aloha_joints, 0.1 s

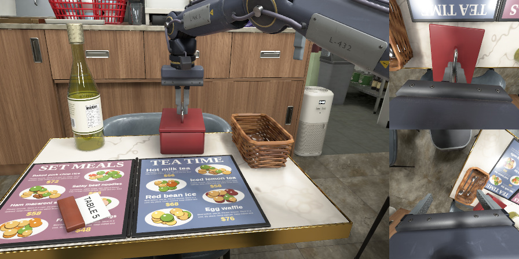R joints -30 35 9 82 -21 77 45, 445 7 1080, 0 0 -100, 0 100 0, 110. L joints 2 69 6 33 -26 79 -30, 683 225 910, 0 0 -100, 58 82 0, 8. Torso joints 530. Camera 64 668 1163, 73 -57 -38, -61 -79 2
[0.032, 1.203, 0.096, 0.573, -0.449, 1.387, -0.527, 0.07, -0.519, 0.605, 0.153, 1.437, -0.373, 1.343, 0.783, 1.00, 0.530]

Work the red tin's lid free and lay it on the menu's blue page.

[0.036, 1.215, 0.095, 0.572, -0.450, 1.376, -0.529, 0.00, -0.518, 0.609, 0.152, 1.433, -0.373, 1.345, 0.781, 1.00, 0.529]
